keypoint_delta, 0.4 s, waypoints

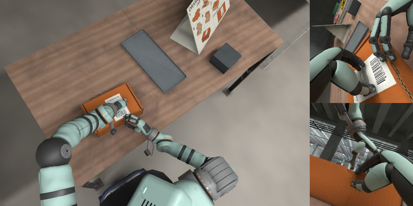R -2 1110 307, -85 43 30, -23 -82 53, 19, tips 13 26 105, 17 51 105, 6 65 108. L -41 1085 366, -13 97 20, -73 5 -69, 42, tips 12 -11 104, 18 -65 105, 3 -66 105. Base. Camera 1179, 11 93 34, 99 -12 0

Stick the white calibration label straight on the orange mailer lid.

R497505502498492504504518489t500500499i501501500m499462483 L508502485505501503499501497t504500500i500500500m500500500 B500500500
